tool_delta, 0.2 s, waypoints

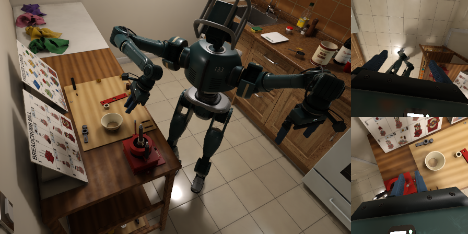R -138 716 752, -50 86 -14, -30 -2 95, 28. L 454 556 503, 0 100 0, -95 0 -32, 110. Base. Camera 989, 7 71 71, 99 -10 0

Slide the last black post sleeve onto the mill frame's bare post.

R517557528495500507500 L500500500
